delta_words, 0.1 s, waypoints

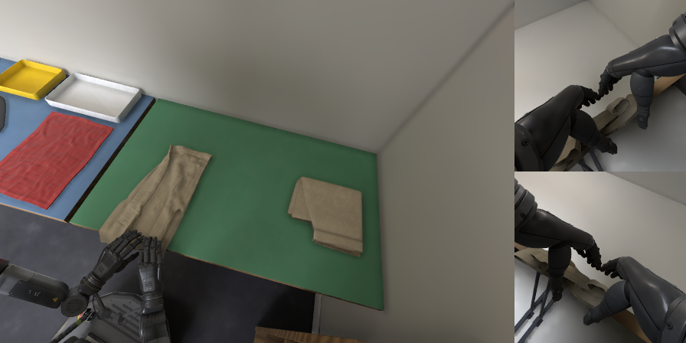R -279 884 212, -13 41 90, -11 -91 40, 93, tips 14 -7 125, 20 101 125, 4 101 125, -13 101 122, -28 101 104. L -325 885 226, 53 43 73, -29 90 -32, 94, tips 14 8 124, 21 -100 125, 3 -101 125, -13 -101 122, -27 -97 106. Base. Camera 885, 9 84 54, 99 -11 0

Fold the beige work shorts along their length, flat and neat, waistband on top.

R right 2 away 12 tipaway 0t500500500i501499500m500500500r500500500l500500500 L right 4 away 12 tipaway 0t500500500i501499500m500500500r500500500l499497499 B500500500
